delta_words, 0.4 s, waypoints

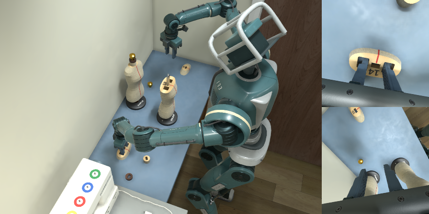R 55 1275 1388, 1 100 1, 71 0 -70, 38. L -183 1547 978, 0 100 0, -32 0 -95, 31. Base. Camera 1567, 0 78 63, 100 0 0

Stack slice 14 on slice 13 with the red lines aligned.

L up 3 close 31 B500500500
